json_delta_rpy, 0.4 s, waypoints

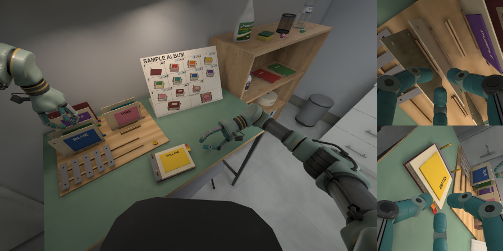R 480 -37 66, -38 86 -33, 69 50 52, 22, tips 0 -19 147, 16 9 147, -16 9 147. L 481 493 153, 6 5 -100, 79 61 7, 22, tips 0 19 147, 17 -10 147, -16 -9 147. Base. Camera 106 6 560, 68 4 -73, 5 -100 0

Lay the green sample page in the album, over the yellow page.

{"right": {"position": {"x": 0.1, "y": 0.1, "z": -0.1}, "index": {"index_x": 0.2, "index_y": 0.0, "index_z": 0.0}, "middle": {"middle_x": -0.1, "middle_y": 0.2, "middle_z": 0.0}}, "left": {"position": {"x": 1.5, "y": 2.0, "z": -25.9}, "rotation": {"roll": -0.6, "pitch": 0.2, "yaw": 0.1}, "grip": 0.12, "thumb": {"thumb_x": 0.0, "thumb_y": -4.0, "thumb_z": 0.0}, "index": {"index_x": -4.0, "index_y": 2.0, "index_z": 0.0}, "middle": {"middle_x": 4.0, "middle_y": 2.0, "middle_z": 0.0}}, "base": {"forward": -0.1, "left": 0.0, "turn_left": 0.0}}
